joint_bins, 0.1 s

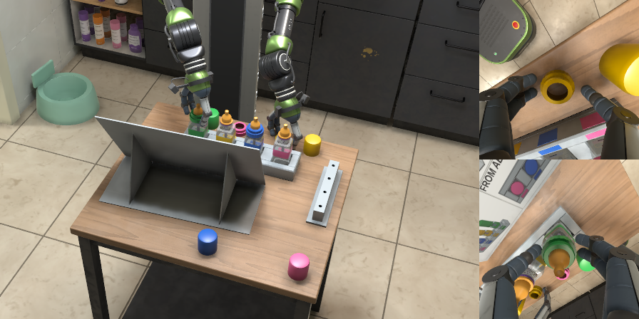R joints -22 7 78 13 -47 156, 532 -27 125, 2 -3 -100, -77 -63 1, 51, tips 0 -35 145, 12 32 146, -12 35 145. L joints -6 0 67 -42 -45 -108, 469 232 17, 0 0 -100, 75 66 0, 65, tips 0 42 146, 12 -40 147, -12 -40 146. Torso joints 844. Base. Camera 1981 179 1299, -74 -4 -68, -9 99 4

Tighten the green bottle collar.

132 131 125 150 113 86 117 128 128 128 128 128 128 128 127 129 128 128 128 128 128 128 131 128 128 128 128 128 128 128 128 128 128 128 128 128
